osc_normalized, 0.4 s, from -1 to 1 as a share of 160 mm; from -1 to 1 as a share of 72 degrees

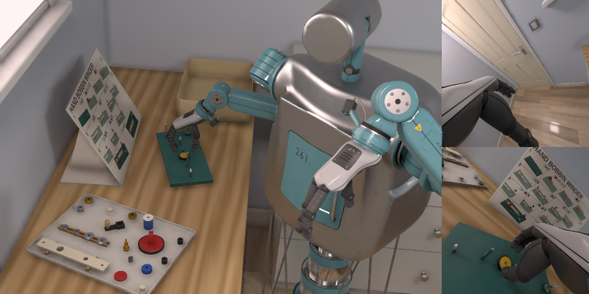R 82 -571 60, 2 2 -100, 64 -77 0, 42, tips 15 18 124, 24 75 126, 7 75 125. L 426 266 504, 0 0 -100, -100 0 0, 96, tips 15 12 123, 21 -106 124, 4 -106 125. Base. Camera 1133 766 1188, -56 -62 -55, -76 65 5

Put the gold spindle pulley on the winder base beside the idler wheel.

[0.370, 0.226, 0.238, -0.003, 0.000, 0.090, 0.25, -0.001, 0.015, 0.000, -0.001, -0.008, 0.000, -0.006, -0.001, 0.000, 0.000, 0.000, 0.000, 0.000, 0.000, 0.000, -1.00, 0.000, 0.000, 0.000, 0.000, 0.000, 0.000, 0.000, 0.000, 0.000, 0.000, 0.000, 0.000]
